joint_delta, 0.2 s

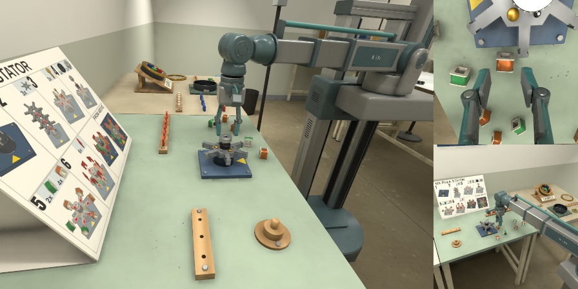R joints 73 91 113 114 0 -91 108, 253 -657 914, 0 0 -100, -2 -100 0, 39. Torso joints 636. Camera 885 -799 1204, -87 16 -47, 14 99 7

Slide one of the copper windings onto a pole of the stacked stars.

R502485499499500515548500
